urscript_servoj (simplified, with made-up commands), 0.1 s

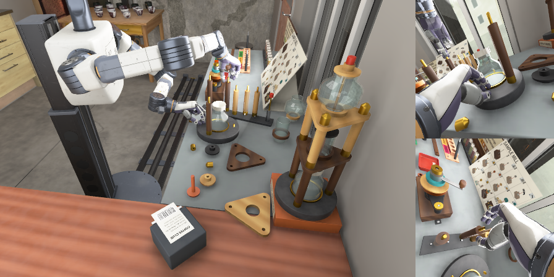R joints 105 12 -106 82 81 -51 46, 621 74 193, 0 0 -100, 85 53 0, 39, tips 15 20 124, 24 74 125, 6 74 125, -10 40 66, -22 39 60. L joints 45 15 -92 113 -29 -92 102, 479 -68 47, 59 -23 -77, -81 -13 -58, 3, tips 16 -38 124, 24 -56 126, 6 -56 125, -10 -40 66, -22 -39 60. Torso joints 638. Base. Camera 425 -1056 710, 7 79 -61, 100 -9 0
right: servoj([1.8295, 0.2053, -1.8540, 1.4265, 1.4058, -0.8827, 0.7983])
right: rq_move(151)
right: set_thumb([0.015, 0.020, 0.124])
right: set_index([0.024, 0.074, 0.125])
right: set_middle([0.006, 0.074, 0.125])
right: set_ring([-0.010, 0.040, 0.066])
right: set_little([-0.022, 0.039, 0.060])
left: servoj([0.7913, 0.2685, -1.6070, 1.9804, -0.5130, -1.6108, 1.7785])
left: rq_move(246)
left: set_thumb([0.016, -0.038, 0.124])
left: set_index([0.024, -0.056, 0.126])
left: set_middle([0.006, -0.056, 0.125])
left: set_ring([-0.010, -0.040, 0.066])
left: set_little([-0.022, -0.039, 0.060])
set_torso([0.638])
set_base([0.000, 0.000, 0.0000])

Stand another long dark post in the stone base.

right: servoj([1.8137, 0.1980, -1.8886, 1.4258, 1.3840, -0.8455, 0.8218])
right: rq_move(175)
right: set_thumb([0.015, 0.025, 0.124])
right: set_index([0.024, 0.070, 0.125])
right: set_middle([0.006, 0.069, 0.125])
right: set_ring([-0.010, 0.040, 0.065])
left: servoj([0.7870, 0.2726, -1.6117, 1.9715, -0.5104, -1.6055, 1.7823])
left: rq_move(205)
left: set_thumb([0.009, -0.022, 0.126])
left: set_index([0.024, -0.056, 0.125])
left: set_ring([-0.010, -0.040, 0.065])
left: set_little([-0.021, -0.039, 0.060])
set_base([0.000, 0.000, -0.0001])
